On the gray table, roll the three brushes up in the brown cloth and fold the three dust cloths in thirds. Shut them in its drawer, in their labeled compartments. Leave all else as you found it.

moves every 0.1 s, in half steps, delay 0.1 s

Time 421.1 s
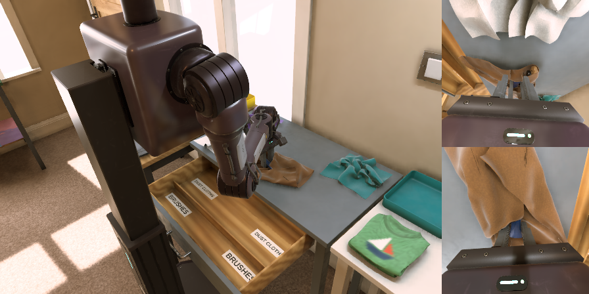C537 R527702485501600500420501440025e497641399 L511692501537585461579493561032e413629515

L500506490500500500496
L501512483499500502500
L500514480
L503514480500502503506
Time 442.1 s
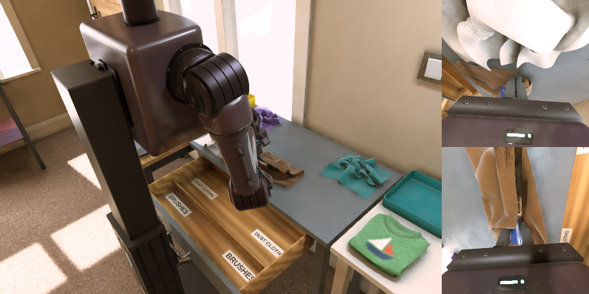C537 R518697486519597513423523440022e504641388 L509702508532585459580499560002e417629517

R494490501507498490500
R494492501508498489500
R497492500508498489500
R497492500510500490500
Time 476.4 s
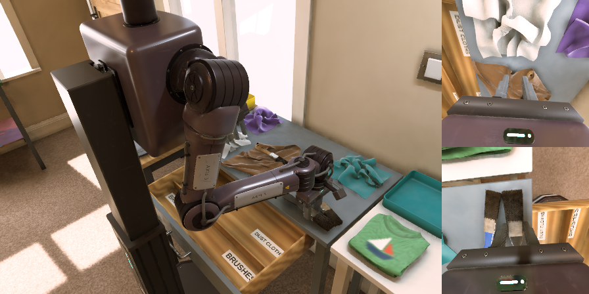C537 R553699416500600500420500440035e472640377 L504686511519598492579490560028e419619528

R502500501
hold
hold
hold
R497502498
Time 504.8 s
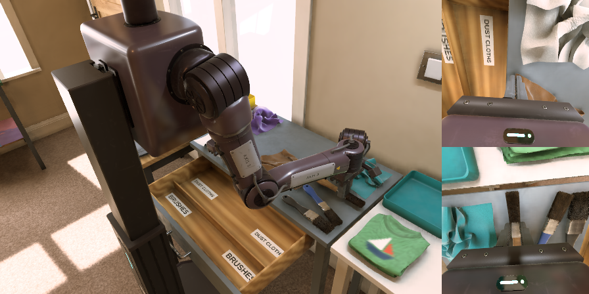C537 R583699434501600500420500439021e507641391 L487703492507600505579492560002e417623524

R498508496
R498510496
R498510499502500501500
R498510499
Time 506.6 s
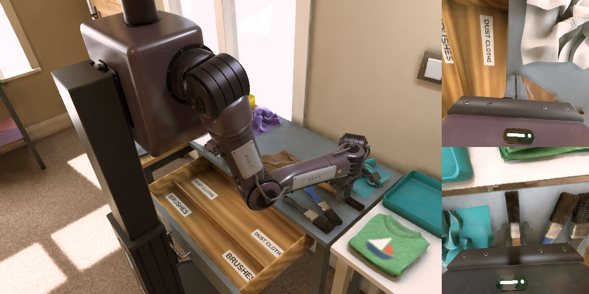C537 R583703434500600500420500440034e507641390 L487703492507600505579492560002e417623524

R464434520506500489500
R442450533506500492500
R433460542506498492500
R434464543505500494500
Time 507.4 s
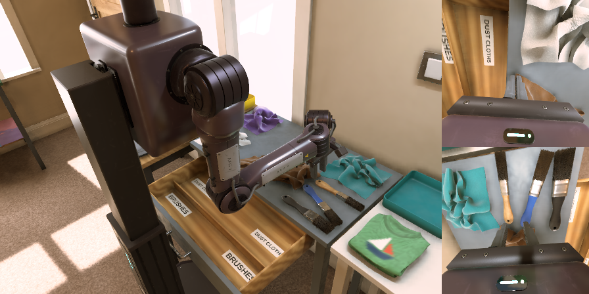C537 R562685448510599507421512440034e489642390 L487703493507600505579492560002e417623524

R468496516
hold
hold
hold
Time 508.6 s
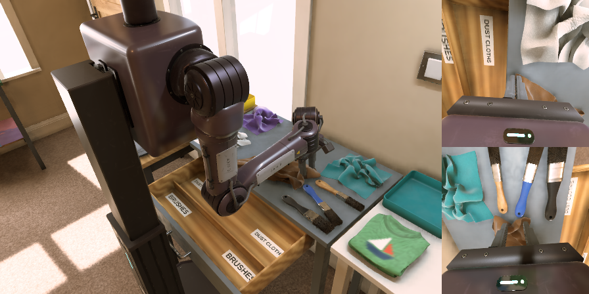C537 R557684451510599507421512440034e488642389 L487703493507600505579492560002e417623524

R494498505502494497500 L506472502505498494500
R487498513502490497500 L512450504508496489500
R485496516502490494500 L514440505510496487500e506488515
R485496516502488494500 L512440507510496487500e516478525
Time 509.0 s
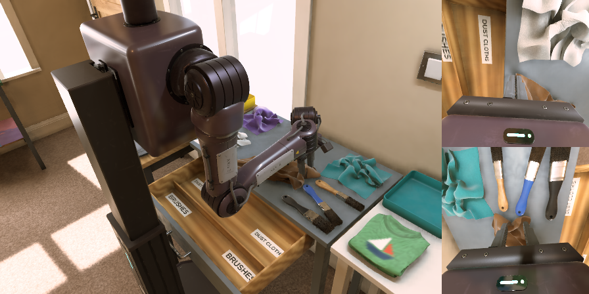C537 R555684453511599509424514436034e488643387 L489695493513599509577484561002e417621526

R486498515501488496500 L512446507507494488500e521472526
R487498513501490498500 L514450505506490489500e521476526
R487498513501490498500 L514454505506488489500e526476522
R486498515500490497500 L512454504506488489500e534468528
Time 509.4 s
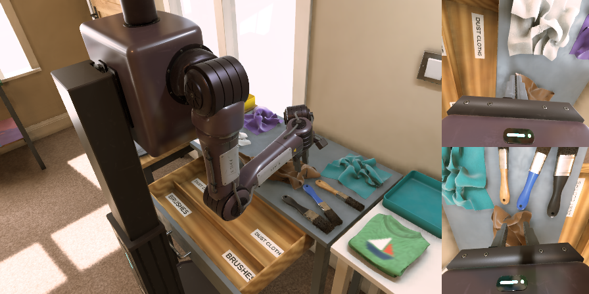C537 R552684456513599510430517431034e489643386 L492684495521597515572474565002e421615532

R487498513500490497500 L512454504504488488500e542448537
R489500511500490497500 L511454506504488488500e550434540
R489500511498488499500 L509454504504490488500e550428536
R489500512498486499500 L506454502504490488500e551428529
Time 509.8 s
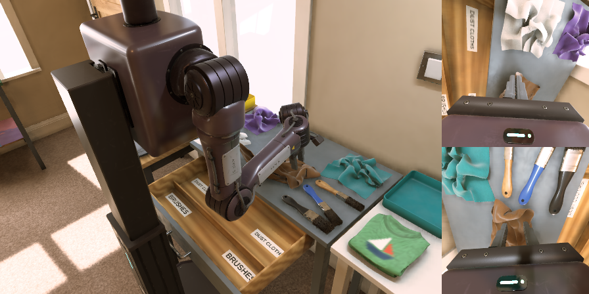C537 R550684459515598511435518426034e491643385 L495675496528594520564466569002e428606538

R487502513498486499500 L504454501504488488500e556426522
R490502510498488499500 L502458501506490489500e557428518
R494500505500492500500 L500474500503494492500e534452508
L498490499
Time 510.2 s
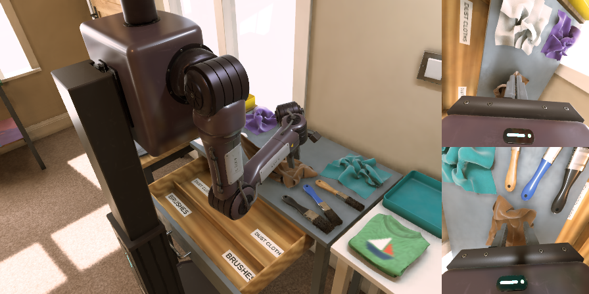C537 R548684462514598511443517419034e492643386 L496665497535590526555458572002e440590543

hold
hold
R498498499
hold
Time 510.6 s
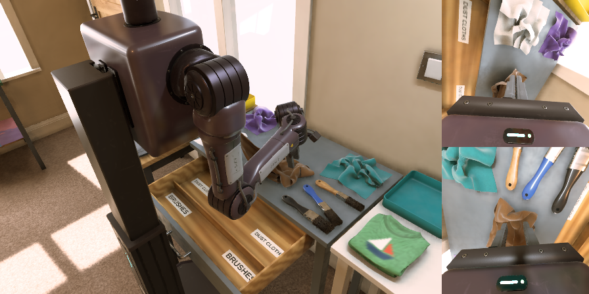C537 R547684462514598511444517419034e492643386 L496664497535590526554458573002e441588544

hold
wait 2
R488504509500506500506
R479508521500510503500
R475510526499512504500
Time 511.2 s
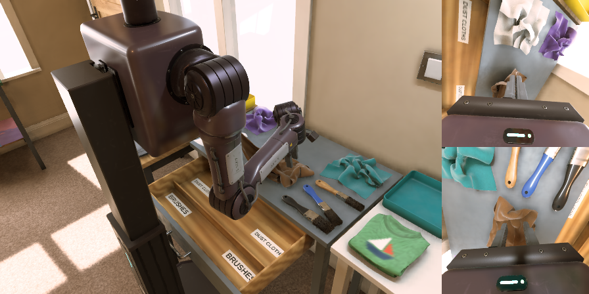C537 R546685464514598511442517420034e492643386 L496664497535590526554458573002e441588544

R473510525499514504500
R473510525499514504500
R476512525499512504500
R483518515498508506500
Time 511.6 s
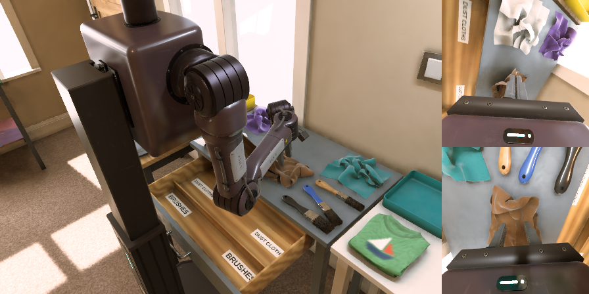C537 R540687470511599508434514426040e495643388 L496664498535590526554458573002e441588544

R489524504497504508500
R492526501494504508500
R493526500493504510500
R496528499494502508500
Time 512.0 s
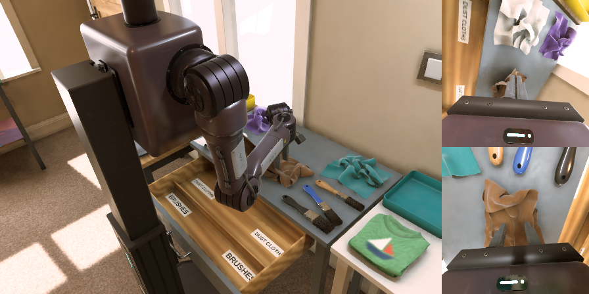C537 R538693472506600504430507429040e496642391 L496664497535590526554458573002e441588544

R497528500496502505500
R498528499496500505500
R497526498498500506500
R497516498
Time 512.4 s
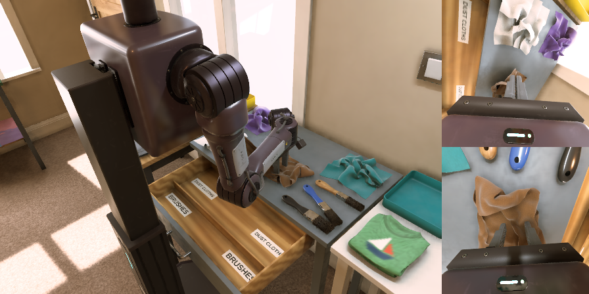C537 R538700472501600500429501429040e497642394 L496664498535590526554458573002e441588544

R500504497500500500500
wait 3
R498500499500500500495
hold
R500498497
hold
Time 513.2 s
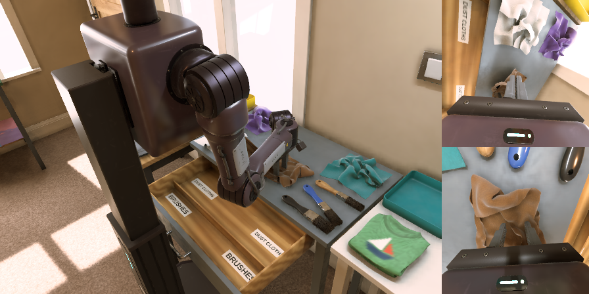C537 R538701472500600500429500429040e497642394 L496664498535590526554458573002e441588544

hold
R498498499500500500495
hold
R498500499500500500495
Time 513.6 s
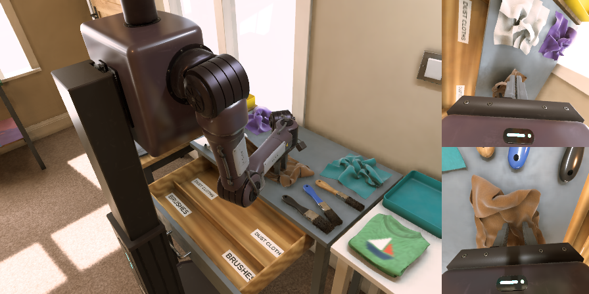C537 R538701472500600500429500429030e497642394 L496664498535590526554458573002e441588544

R500500497
R500498497500500500495
hold
R498498499500500500495
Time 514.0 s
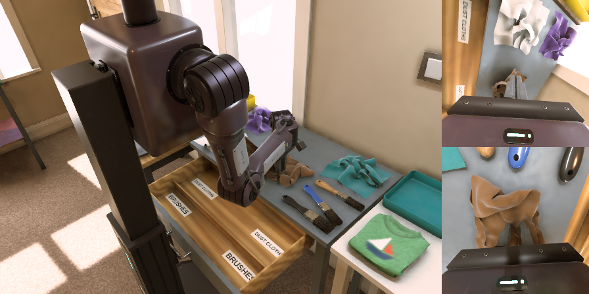C537 R538701472500600500429500429020e497642394 L496664498535590526554458573002e441588544

hold
R500500497500500500495
hold
R500498497500500500497
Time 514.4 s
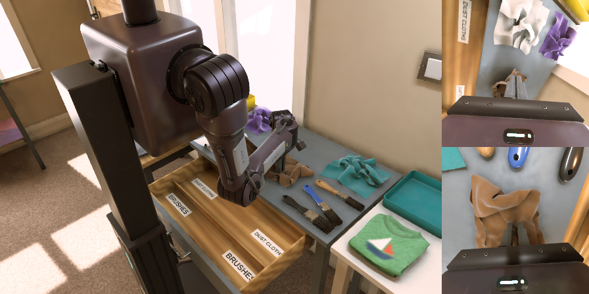C537 R537701472500600500429500429009e497642394 L496664498535590526554458573002e441588544

hold
R498498499502500501497
hold
hold
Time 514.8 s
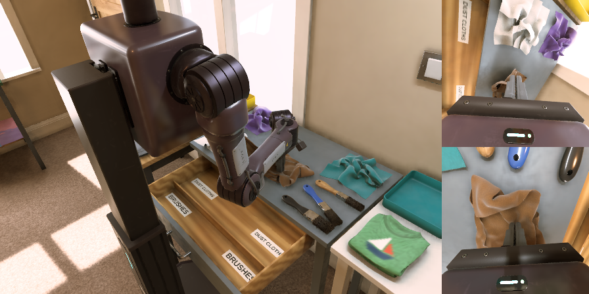C537 R537701472500600500429500429001e497642394 L496664498535590526554458573002e441588544

R501500498
hold
R500498497501500498505
hold
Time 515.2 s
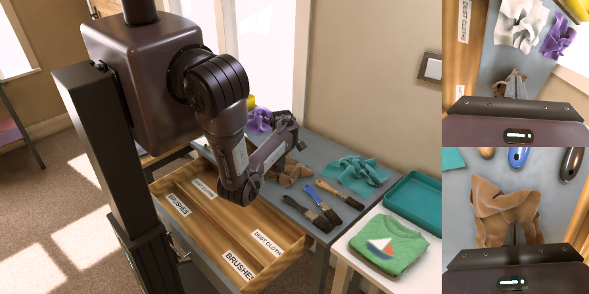C537 R538701472500600500429500429001e497642394 L496664498535590526554458573002e441588544

hold
hold
hold
hold
R498486496502502497500
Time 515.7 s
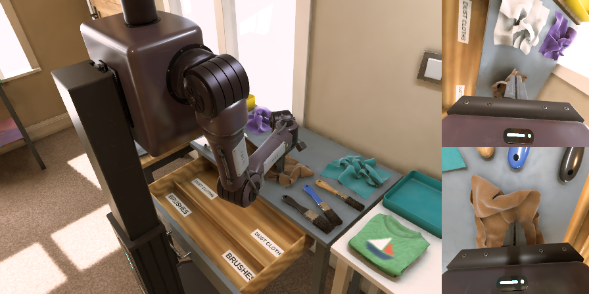C537 R538701472500600500429500429002e497642394 L496664498535590526554458573002e441588544

R498474493504504495500
R496470489505504494500
R497468488505504494500
R497468485506504492500
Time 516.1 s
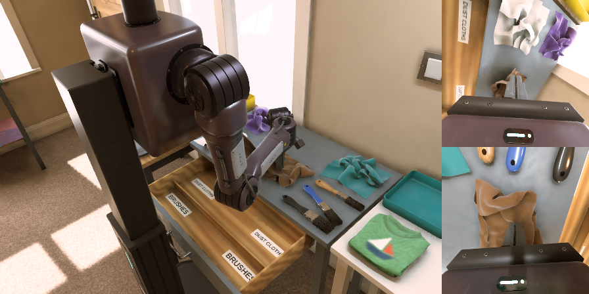C537 R537696471504600503428505431002e495642391 L496664498535590526554458573002e441588544

R493468482507506490500
R493466480507506490500
R496464479507506490500
R495466481509506492500
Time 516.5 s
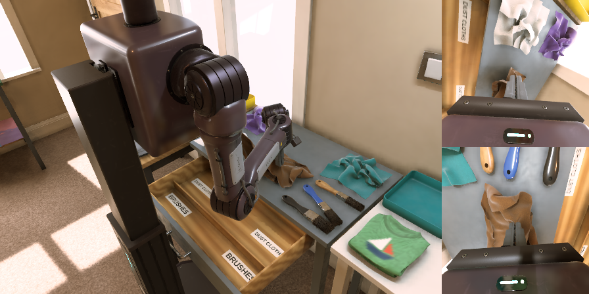C537 R536687467512599509425515435002e493643383 L496664497535590526554458573002e441588544

R493468482509506492500
R496480489
R499494494
hold
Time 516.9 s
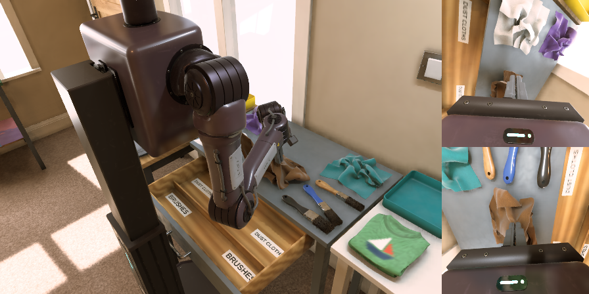C537 R535683464516598512424520438002e492643378 L496664497535590526554458573002e440588544

hold
hold
hold
hold
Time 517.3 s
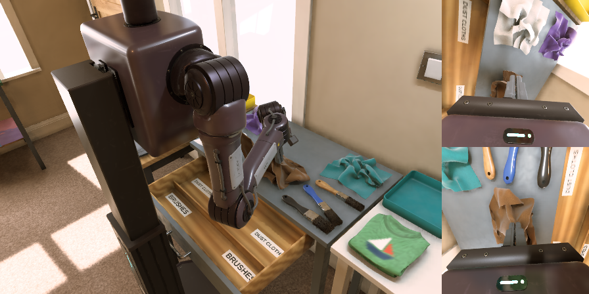C537 R535683464516598512424520438002e492643378 L496664498535590526554458573002e440588544

hold
R506470499508502489500 L514488511508506499500e513482503
R510440500517504478500 L529478522515514497500e519464505
R511430498522504474500 L535476524516518495500e514454505
R513432500521504476500 L535476524516518495500e511452506
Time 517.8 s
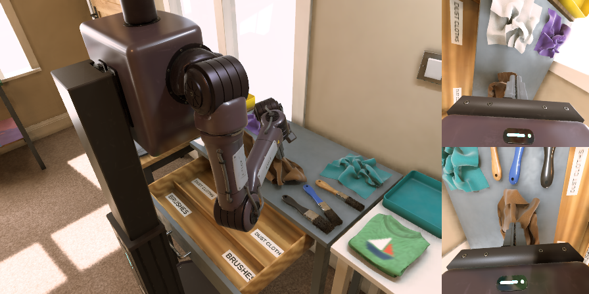C537 R537675465527594520426533442002e501641369 L500662501539587530558452566002e443581545

R521438509519502479500 L537472528515514494500e510446503
R528448519516502482500 L540470530514508491500e512456501
R532452524513500483500 L541468532514508491500
R533450523512500484500 L540468530514508491500
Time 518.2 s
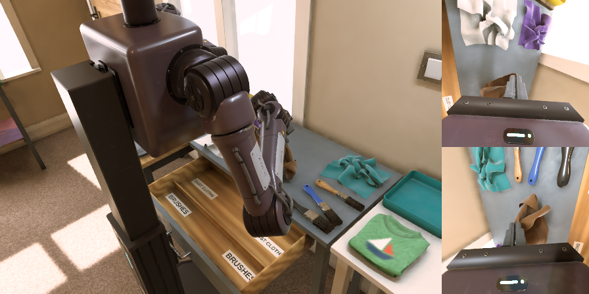C537 R542662467542585531432552449002e517635365 L509656507546581536561442554002e445572545

R531448521512500484500 L540468530513506490500
R531450521513500483500 L538468529513506490500
R533454523513500483500 L538466526513504490500
R535458527512498484500 L536468525511502489500
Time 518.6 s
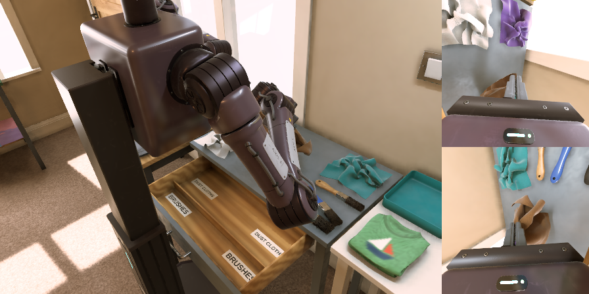C537 R550651473552576539439565454002e531628366 L518649515553574541559433545002e444570546

R535462527511498486500 L536468525510500487500
R533462526511500486500 L533468526508500486500
R533460525511500486500 L532468524510500487500
R530462523511500486500 L530470523510500487500
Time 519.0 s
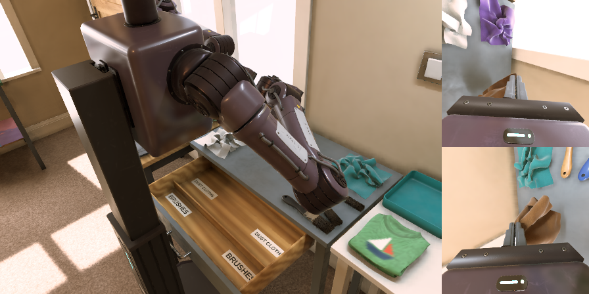C537 R557644478559567544446574459002e541621368 L525643520559567545553426540002e442568546

R517478513 L519478512
R506492502
hold
L497498498
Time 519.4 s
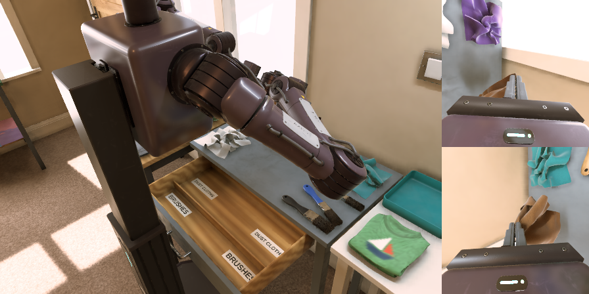C537 R561639482563562547451579463002e548615370 L530639523563562548549421537002e441567547

R498498499
hold
hold
hold
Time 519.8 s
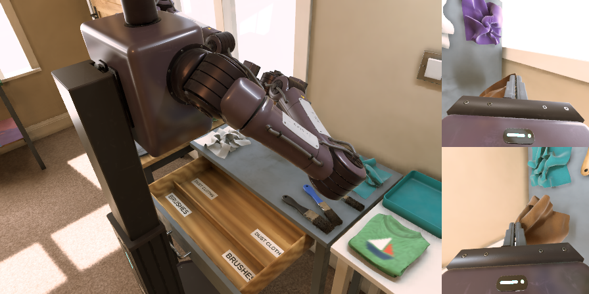C537 R561639482563562547451579463002e548615370 L530639523563562548549421537002e441567547

hold
hold
hold
hold
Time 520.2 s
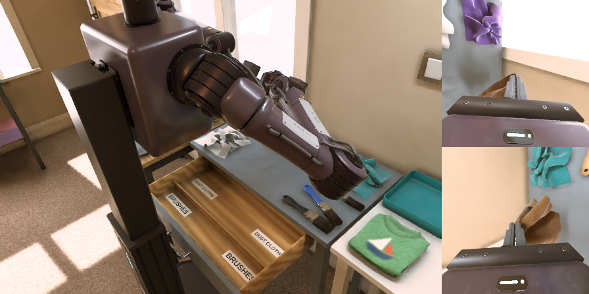C537 R561639482563562547451579463002e548615370 L530639523563562548549421537002e441567547

hold
hold
hold
hold
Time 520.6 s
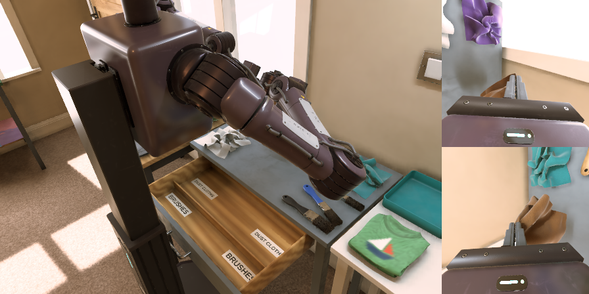C537 R561639482563562547451579463002e548615370 L530639523563562548549421537002e441567547

hold
hold
hold
hold
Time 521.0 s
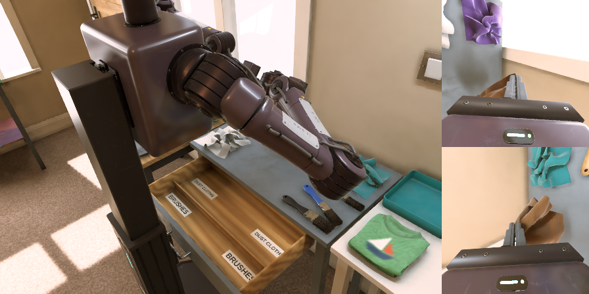C537 R561639482563562547451579463002e548615370 L530639523563562548549421537002e441567547

hold
hold
hold
R499496504502500497500 L506476492505500494500
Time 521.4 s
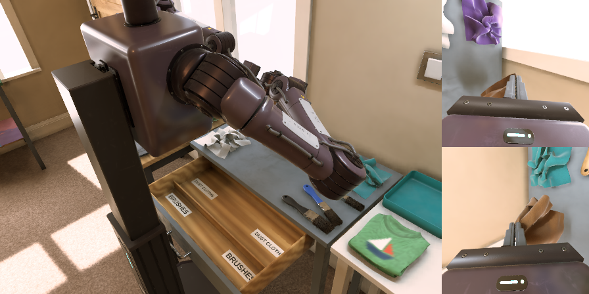C537 R561639482563562547451579463002e548615370 L530639523563562548549421537002e441567547

R498492509504500495500 L515454487508502489500
R500490510504500495500 L518446486510500487500
R499492512505498496500 L518446486510500487500
R499492512505498496500 L518448486510500487500e532494491
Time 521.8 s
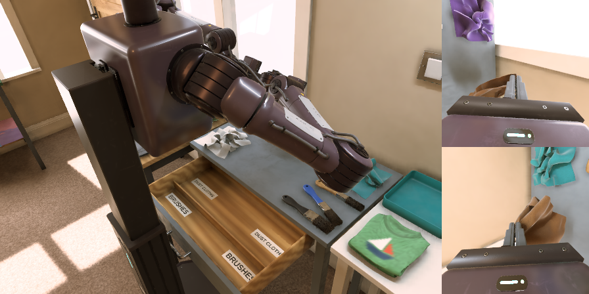C537 R561638483565559548453581464002e551611371 L532631522567555550544417533002e444567546

R499492512504500495500 L517446485508500489500e535490487
R496494509504500495500 L514448485507500490500e542478484
R492498507504500495500e518474516 L511452483506500492500e553440473
R491498506504500495500e518462519 L509454482508498493500e559396459
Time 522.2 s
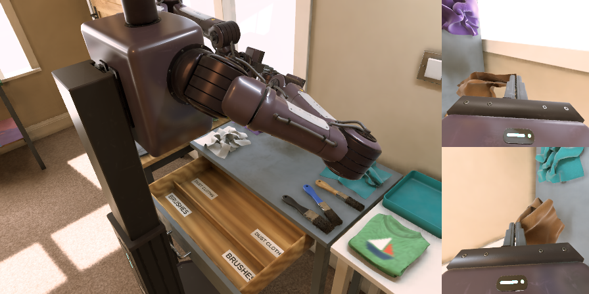C537 R561637486566555551456583467002e556605375 L537619519572546553536411527002e454560542

R494496505e515468519 L507456485508498493500e549390449
R493502502501500498500e506490512 L502474491e524436468
Le504480491
R496500502
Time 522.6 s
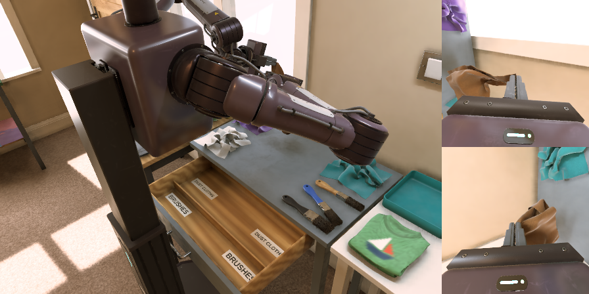C537 R560637487568553551458585468002e558600377 L538612516573541555533409524002e461545535

hold
hold
L497498498
hold
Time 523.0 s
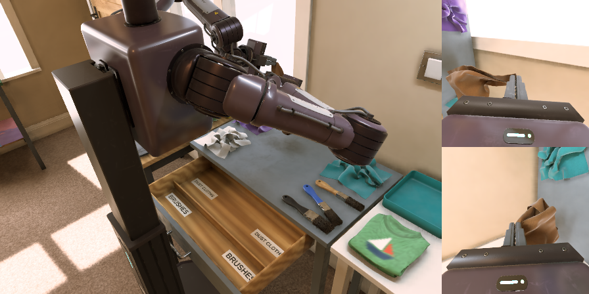C537 R560637488568553551458585468002e558600377 L538612517573541555533409524002e461545534

R497498498500500500538
hold
hold
hold
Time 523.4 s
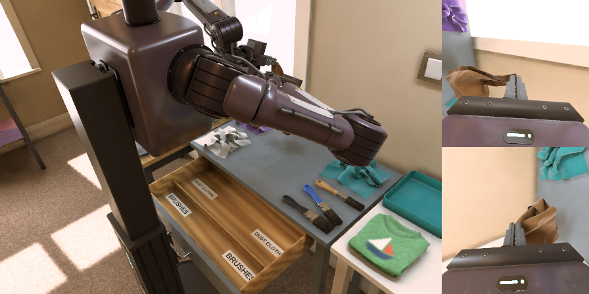C537 R560637488568553551458585468002e558601377 L538612517573541555533409524002e461545534

hold
hold
hold
hold
